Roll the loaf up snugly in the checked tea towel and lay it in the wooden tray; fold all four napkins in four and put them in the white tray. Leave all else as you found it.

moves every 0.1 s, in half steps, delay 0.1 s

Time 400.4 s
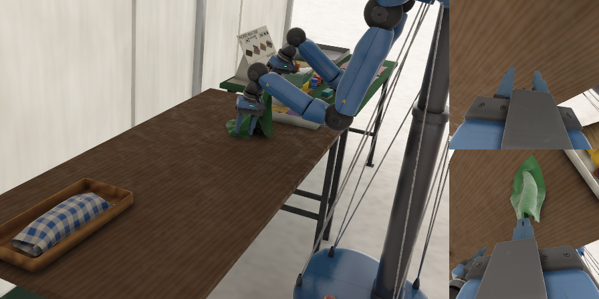C523 R558650770463591516576519563002e645643762 L531678711487599506598512514040e606643673

R522488480509482505500
hold
hold
hold
R500500500
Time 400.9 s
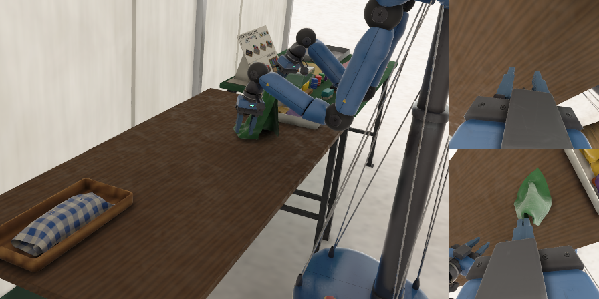C523 R560649768459590517570519569002e649644761 L531678711487599506598512514040e606643673

hold
hold
hold
hold
hold
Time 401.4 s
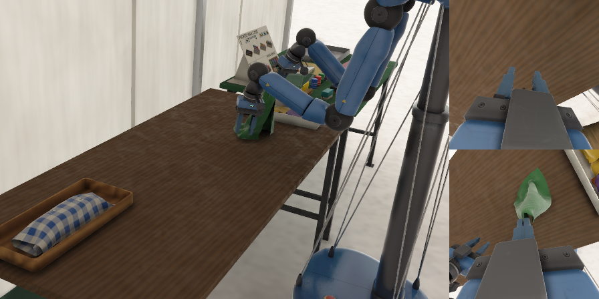C523 R561649768459590517570519569002e649644761 L531678711487599506598512514040e606643673

R500494500 L500494500
R500482500e498482501 L500482500e500482500
R500466500500498500500e500464500 L500466500e500464500
R502454499e497456500 L500454500e498456501
R502448499e493458501 L503448500e497458502
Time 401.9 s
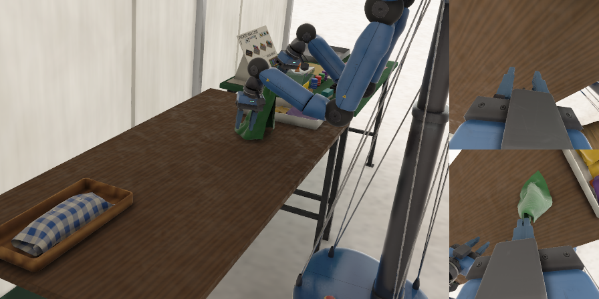C523 R561642768459590517570518569002e648637761 L531671711487599506598512514040e606637673

R500454500e494458499 L501454502e498460501
R500460500e499460498 L500460500e500460500
R500462500e500460500 L499462498e500460500
R500462500e500460500 L500462500e500460500
R500462500e500460500 L500462500e500460500
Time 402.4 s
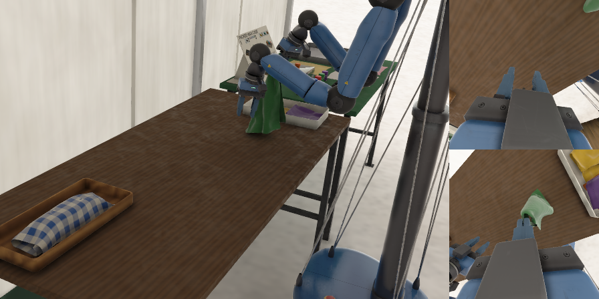C523 R560630768459590517570518569002e648626761 L531659711487599506598512514040e606626673

R502464499e503460500 L502464499e502460499
R502474499e507464499 L502474499e504464499
Re506482501 Le503480500
hold
hold
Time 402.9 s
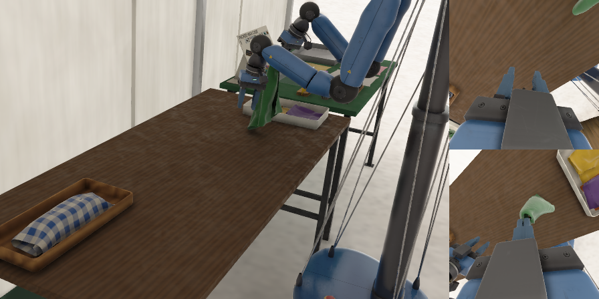C523 R561625767459590517570518569002e649619761 L531654711487599506598512514040e607619673

hold
hold
R501498502
hold
hold
